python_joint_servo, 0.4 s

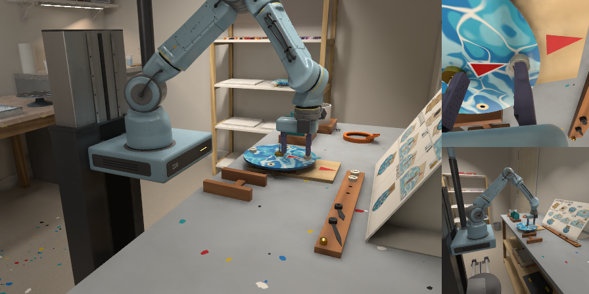R joints -23 42 -32 106 21 46 50, 566 9 54, 3 0 -100, 100 1 3, 54. Torso joints 525. Base. Camera 766 -926 364, -42 86 -30, 90 43 -1
arm.servo_j([-0.407, 0.726, -0.554, 1.854, 0.367, 0.804, 0.872])
arm.gripper.move(0.054)
torso.move(0.525)
base.move(0.000, 0.000, 0.000)

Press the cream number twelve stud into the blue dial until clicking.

arm.servo_j([-0.390, 0.755, -0.529, 1.863, 0.410, 0.755, 0.860])
torso.move(0.524)
